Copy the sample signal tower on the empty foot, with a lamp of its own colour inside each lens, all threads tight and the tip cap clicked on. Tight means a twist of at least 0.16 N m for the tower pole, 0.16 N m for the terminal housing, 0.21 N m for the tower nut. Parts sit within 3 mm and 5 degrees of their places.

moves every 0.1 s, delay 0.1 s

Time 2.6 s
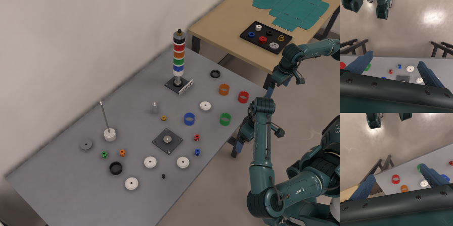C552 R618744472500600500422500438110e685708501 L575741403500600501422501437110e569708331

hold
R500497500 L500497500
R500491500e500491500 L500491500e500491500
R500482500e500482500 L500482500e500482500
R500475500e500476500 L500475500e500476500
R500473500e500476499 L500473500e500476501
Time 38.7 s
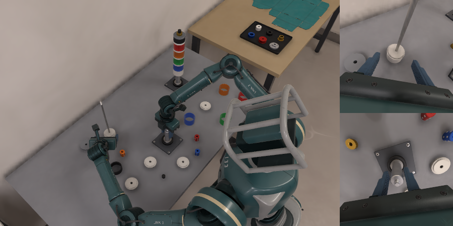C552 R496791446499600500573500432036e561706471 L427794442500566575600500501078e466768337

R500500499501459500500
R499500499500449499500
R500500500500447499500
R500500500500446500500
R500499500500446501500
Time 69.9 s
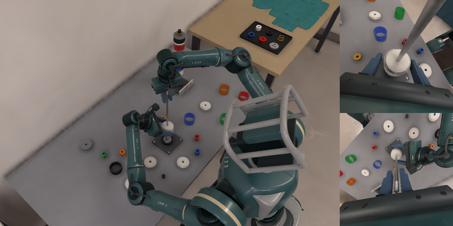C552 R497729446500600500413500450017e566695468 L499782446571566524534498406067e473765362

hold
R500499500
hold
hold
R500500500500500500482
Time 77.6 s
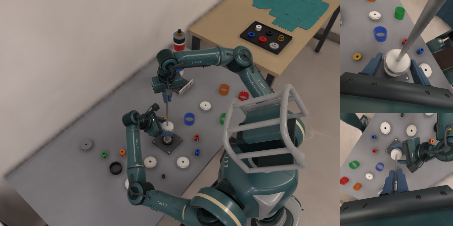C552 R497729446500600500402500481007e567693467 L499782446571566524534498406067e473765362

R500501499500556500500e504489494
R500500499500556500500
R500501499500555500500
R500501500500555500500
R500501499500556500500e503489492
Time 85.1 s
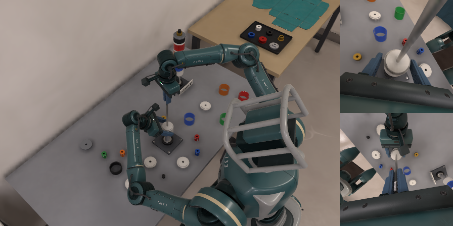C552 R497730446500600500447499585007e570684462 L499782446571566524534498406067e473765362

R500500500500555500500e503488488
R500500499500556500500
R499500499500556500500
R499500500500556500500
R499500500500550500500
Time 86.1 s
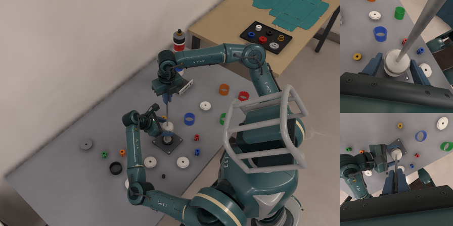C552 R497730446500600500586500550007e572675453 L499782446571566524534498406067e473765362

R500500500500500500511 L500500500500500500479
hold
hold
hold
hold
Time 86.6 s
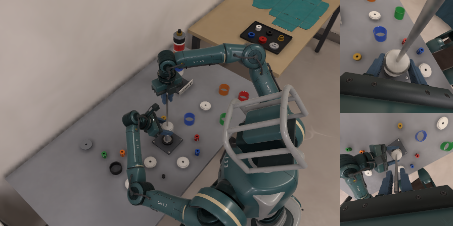C552 R497730446500600500586500550018e572675453 L499782446571566524534498406056e473765362

hold
R500497500 L500500500500501500500
R500485500 L500500500500507500500
R500472500 L500500499500514500500
R500466500500499500500 L500500499500517500500
R501467499501497500500 L500500499500517500500
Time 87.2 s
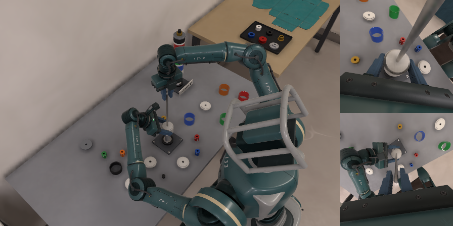C552 R497722446499600500586500550018e572674451 L499782445574566515521498402056e473763365

R503477497502492501500 L500500499500515500500
R505489497503487502500 L500500499500512500500
R506499497503483503500 L500500500500507500500
R506504496503481503500
R507508495504481503500
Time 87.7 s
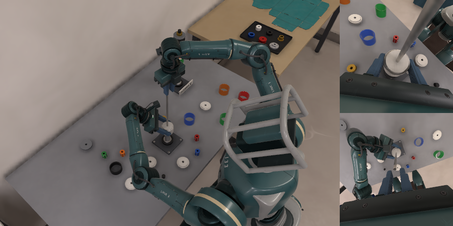C552 R499714445496600504576500565018e574672450 L500782445576565501502498400055e477757373

R507511496504481504509e517496508
R508515497503481505500e519497510
R508518497503481506500
R508521497503481506500
R509523497503481506500
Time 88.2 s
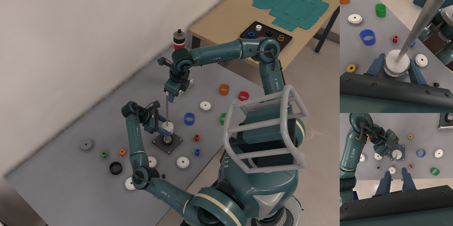C552 R503722442485599508546500589027e583671455 L500782445576565500502498400055e477757373

R509526497502482506500
R509527497502482507500
R509528497501482507500
R510528496501482507500
R510528496500481507500
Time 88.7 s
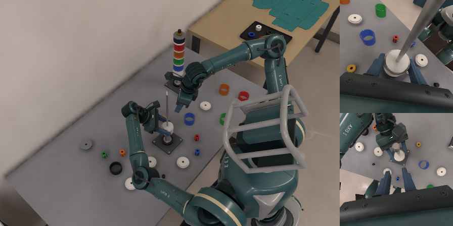C552 R508736440471596504514500599027e592675465 L500782445576565500502498400055e477757373

R510528496500481507509
R510528497500482507500e515517518
R510528496499482508500e515518517
R510528495498482507500
R510529495498482507500
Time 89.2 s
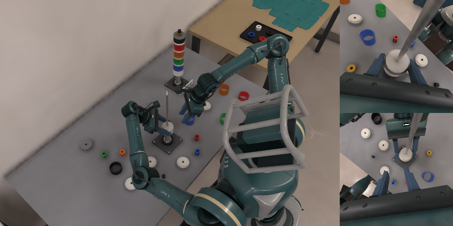C552 R513750438459591492480499598036e600684475 L500782445576565500502498400055e477757373

R510528495498482507500
R511528496497482507500
R511528495496481506500
R512528495496481506500
R512527495496482506500
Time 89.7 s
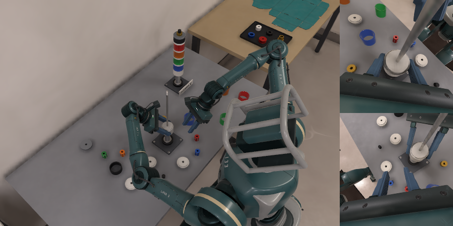C552 R518766435454584473449500586036e607699485 L500782445576565500502498400055e477757373

R512528495495482506509
R512528494495482506500
R512528494495482505500
R513527494495481505500
R513528495494481504500e503528504
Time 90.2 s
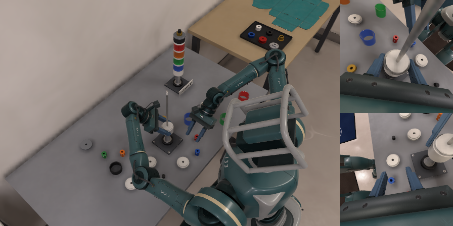C552 R524779433457577453426500567045e613717491 L500782445576565500502498400055e477757373

R513527495494481504500e501526503
R513527495494482504500e499526502
R512523496494485503500e497521501
R509517497496488502500e496516501
R505509498498493501500
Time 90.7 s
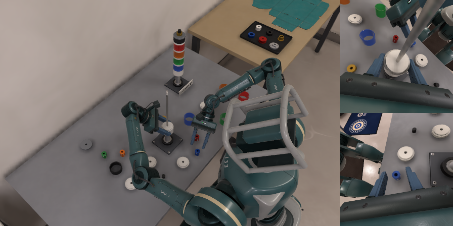C552 R532794430472568432408500538045e613730492 L500782445576565500502498400055e477757373

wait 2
R500500500500500500500
hold
R500502500
R498512497
R497522493
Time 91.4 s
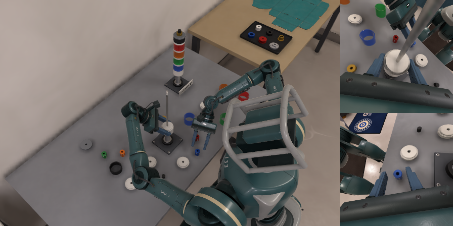C552 R533796430474567430406500534045e613733492 L500782445576565500502498400055e477757373

R497522492
R498516494
R498509497
hold
hold
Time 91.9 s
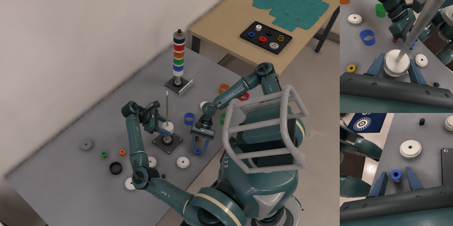C552 R531804427475567430406500534045e608737492 L500782445576565500502498400055e477757373

R500500501500500500472 L500500500500501500512
hold
hold
L500500500
hold
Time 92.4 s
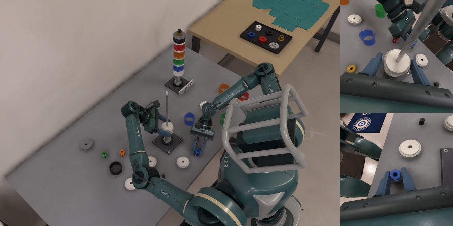C552 R531805427475567430406500534023e608737492 L499782445576565500501498400067e477757374

hold
R500498500500500500493 L498500500
R500487500500500500504 L487499500
R499474501 L475498499500499500500
R496461503e505480500 L471497495500497500500e497492501
R494454505500499500500e504477500 L474497489500495501500e487495485
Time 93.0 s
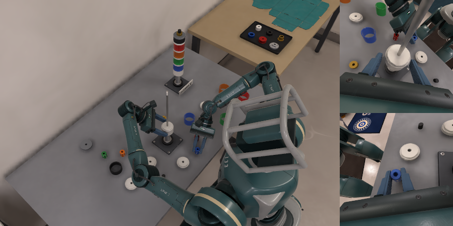C552 R531799427474567431406500534022e610735492 L494781445576565500502498400067e477754374

R492450507 L479497477500489501500e473504460
R491449508 L482496466500484500511e469514441
R490448508500499500500 L487495459500481499500e474518433
R490449508 L489495459500481500500
R490449508500499500500 L489495458500481500500
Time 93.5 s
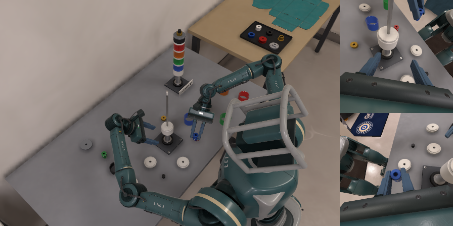C552 R527773431475567430406500534022e611724492 L483779432573566516523498403078e465758353

R490449508500499500500 L489495460500481499500
R490450508 L491495466500484499500
R490450508499499500500e492481496 L493497474500488500500
R490449509499499500500e490479495 L496498485500494500500
R490449508500498500500e487480494
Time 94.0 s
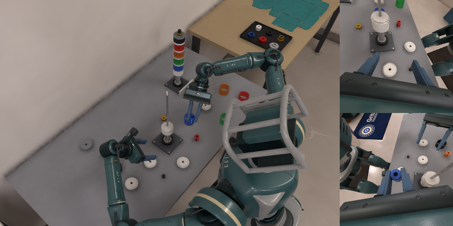C552 R522746435476567430405500532022e608714490 L478777413564567538552499415078e462761323

R488450509e485480493 L500500500
R485452509
R479453509
R474458509500501500500
R467466509500502500500
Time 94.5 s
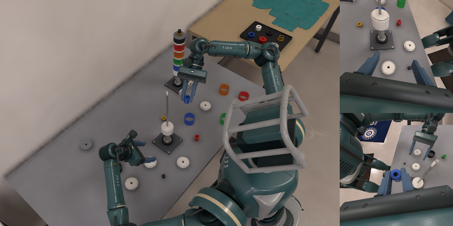C552 R516722439477567430405500531022e598704486 L478777412564567539553499415078e462761321

R463476509500503500500
R465487507e468489485
R472495505500502501500e476494489
R484499503500502501500
hold
